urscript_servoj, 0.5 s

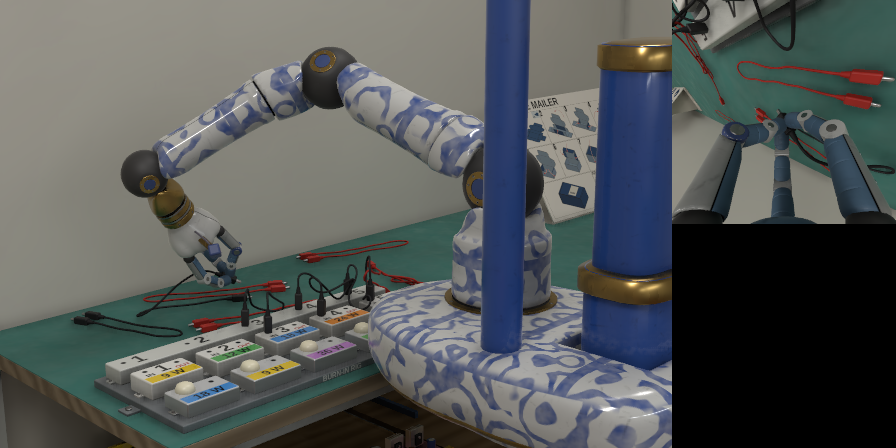R joints -2 63 47 78 -71 92 17, 561 112 81, 4 -62 -78, 71 57 -42, 3, tips 0 -5 143, 11 3 145, -10 3 145. Torso joints 491. Base. Camera -845 1162 599, 71 -66 -24, -68 -73 -2
servoj([-0.0293, 1.1079, 0.8218, 1.3548, -1.2312, 1.6141, 0.2973])
rq_move(250)
set_thumb([0.000, -0.005, 0.143])
set_index([0.011, 0.003, 0.145])
set_middle([-0.010, 0.003, 0.145])
set_torso([0.491])
set_base([0.000, 0.000, 0.0000])

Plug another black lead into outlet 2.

servoj([-0.2077, 0.9304, 0.8414, 1.6361, -1.1885, 1.4966, 1.4841])
rq_move(234)
set_thumb([0.000, 0.005, 0.137])
set_index([-0.019, -0.006, 0.124])
set_middle([0.017, -0.006, 0.126])
set_base([0.000, 0.000, -0.0003])
